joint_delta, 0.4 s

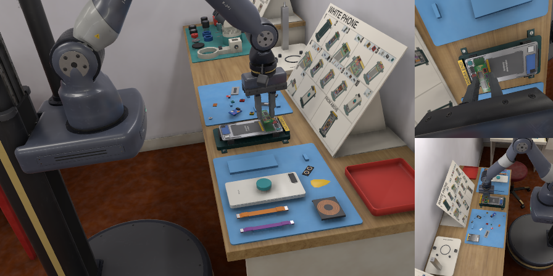R joints -1 49 91 0 39 88, 509 8 62, 1 0 -100, -100 -5 -1, 24. Torso joints 505. Base. Camera 316 -914 593, 2 85 -53, 99 -10 -12

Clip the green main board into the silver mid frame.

R509518493499490516494 B500500500
